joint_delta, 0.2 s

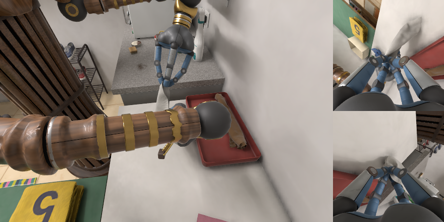R joints 31 93 -104 69 136 -90 -87, 701 -113 944, -49 39 -78, -33 74 59, 6, tips 0 -10 180, 10 0 181, -3 15 180, -8 1 180. L joints 38 94 -83 99 120 -67 -21, 665 -24 1087, -11 -60 -79, -24 79 -57, 0, tips 0 6 178, 11 -2 181, -4 -9 183, -13 1 181. Torso joints 253. Base. Camera 834 -444 1419, -26 62 -74, 94 33 -5

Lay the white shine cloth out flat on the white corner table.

R520520491529504536521494t500523485i465500476m503466477r531499476 L506510493513494517539500t500481487i465502474m504538475r534498476 B500500500
